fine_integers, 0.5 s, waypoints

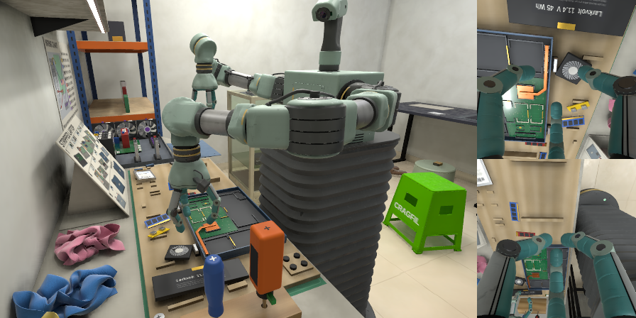R 349 -289 274, 0 0 -100, -87 50 0, 14, tips 0 -15 147, 13 8 147, -13 7 146. L 529 163 112, -1 5 -100, 82 57 2, 63, tips 0 40 147, 34 -20 147, -34 -20 146. Base. Camera 657 737 467, -37 -87 -33, -92 40 0
34881,-28933,27447,-15771,27156,35,1399,0,-1515,14655,1309,775,14676,-1277,711,14644,52869,16340,11236,-14384,-27611,-638,6347,0,4003,14684,3430,-1979,14695,-3422,-1987,14638,0,0,0

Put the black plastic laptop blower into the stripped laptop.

34869,-28942,27475,-15641,27188,148,1418,0,-1494,14701,1345,721,14656,-1292,702,14696,55666,14971,10615,-22264,-21301,-1558,6352,0,4013,14682,3444,-1978,14688,-3436,-1985,14631,12,89,0
